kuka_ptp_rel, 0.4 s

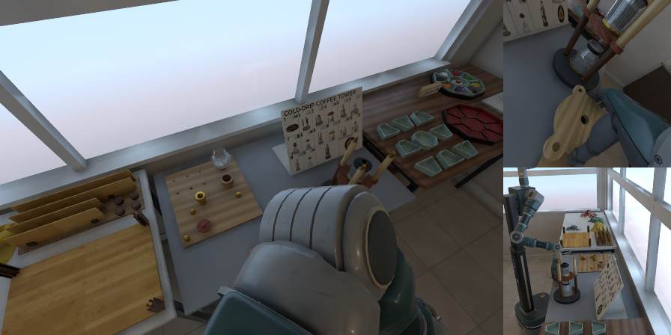R joints -42 3 33 107 -13 -80 106, 36 -456 59, -1 0 -100, -63 -78 1, 96, tips 16 -16 122, 21 114 120, 4 110 124, -13 105 122, -27 100 105. Torso joints 850. Base. Head -61 53. Camera 85 -70 843, 29 -53 -80, -88 -48 0

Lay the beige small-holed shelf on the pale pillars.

PTP_REL {A1 -10.90, A2 2.83, A3 3.76, A4 17.28, A5 7.60, A6 -3.90, A7 -7.87}
SET_thumb({thumb_x -1.0, thumb_y -1.5, thumb_z 0.7})
SET_index({index_x -0.2, index_y -1.1, index_z 0.1})
SET_ring({ring_x 1.2, ring_y -0.7, ring_z 0.0})
